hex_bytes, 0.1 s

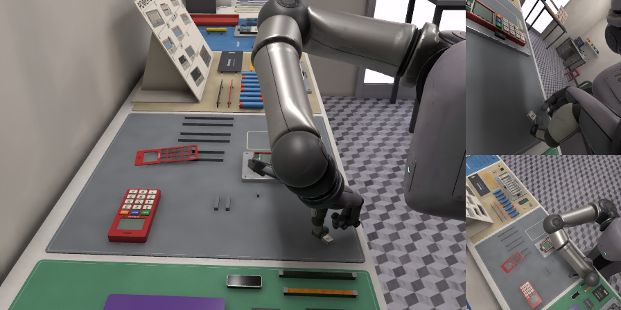R 152 452 534, 0 100 1, 81 0 59, 5, tips 14 26 91, 15 52 92, 6 37 62, -8 34 55. Base. Camera 473, 0 50 87, 100 1 0

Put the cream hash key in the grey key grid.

805807803800800800EF0800800800800800800800800800800800800800800800
